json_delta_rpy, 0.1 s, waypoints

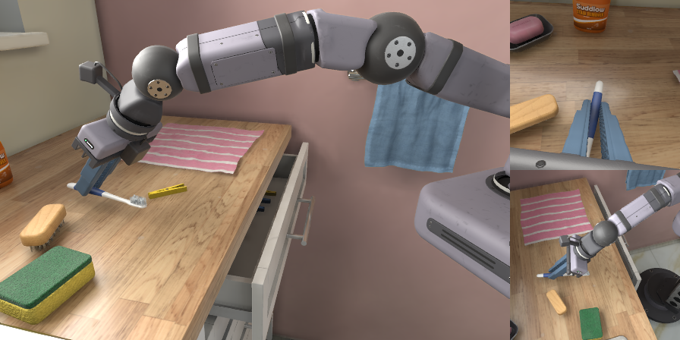R 387 669 193, 49 45 -75, 67 -74 0, 14. Camera -248 618 478, 84 -35 -41, -38 -92 0

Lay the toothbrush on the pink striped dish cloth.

{"arm": {"position": {"x": -1.4, "y": -5.7, "z": 9.8}, "rotation": {"roll": -3.6, "pitch": 1.7, "yaw": 12.9}, "grip": 0.00}}
